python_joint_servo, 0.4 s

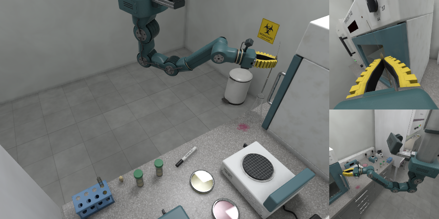R joints -22 -3 74 62 15 -47 -11, 583 225 1251, 83 55 -5, 55 -83 -1, 0. Torso joints 315. Base. Camera 853 -634 1739, -54 47 -70, 67 74 -2
arm.servo_j([-0.389, -0.055, 1.298, 1.085, 0.269, -0.822, -0.189])
arm.gripper.move(0.000)
torso.move(0.315)
base.move(0.000, 0.000, 0.000)

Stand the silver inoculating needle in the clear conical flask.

arm.servo_j([-0.416, -0.038, 1.290, 1.068, 0.237, -0.809, -0.167])
